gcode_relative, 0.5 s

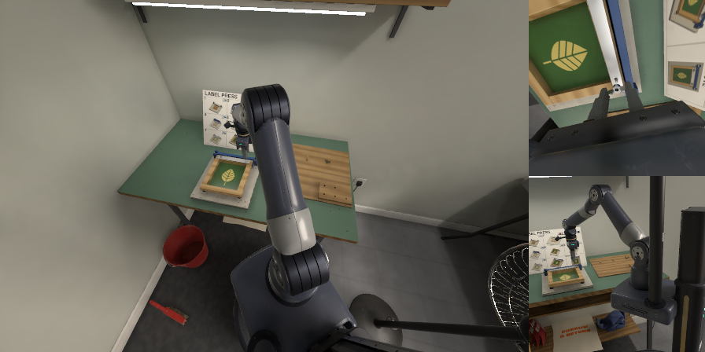R 613 -73 115, 0 0 -100, 81 -58 0, 31. Base. Camera 10 120 729, 56 -27 -79, -44 -90 0

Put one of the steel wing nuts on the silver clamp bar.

G91 G1 X0.1 Y1.1 Z-2.1 A0.0 B0.0 C0.0 S0.0
